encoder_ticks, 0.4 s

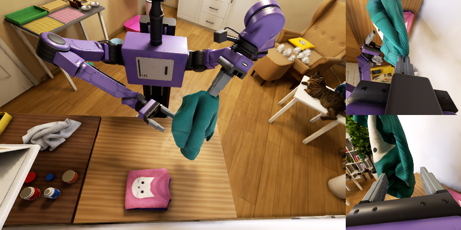R joints 130 30 48 131 -43 45 135, 461 76 304, 54 84 -5, 84 -54 0, 75. L joints 149 49 74 83 -14 -110 167, 485 206 541, 36 -39 -85, 93 8 36, 2. Torso joints 668. Base. Camera 817 48 883, -56 8 -82, -1 100 10
3531,2394,2597,3535,1564,2560,3585,75,3744,2602,2891,2998,1893,792,3952,2,668,0,0,2048

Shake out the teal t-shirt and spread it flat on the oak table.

3483,2285,2640,3416,1601,2563,3593,75,3745,2601,2891,2998,1893,792,3954,1,667,0,0,2048
